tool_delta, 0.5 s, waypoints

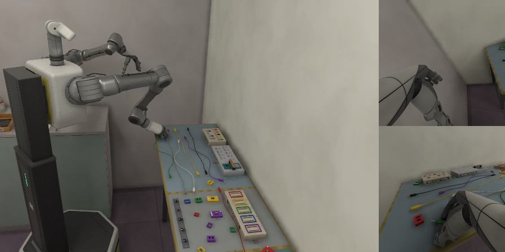R -119 896 1759, 28 79 55, 89 0 -45, 9, tips 17 33 122, 18 69 123, 7 47 80, -11 44 72. L -354 567 2031, 0 100 0, -71 0 -71, 104, tips 9 10 133, 25 -112 135, 7 -113 135, -11 -113 131. Base. Camera 901, 2 42 91, 100 -5 0

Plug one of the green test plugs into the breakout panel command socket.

R498500503500500500493t500506499i501494498m500500497r500500497 L500500500 B500500500
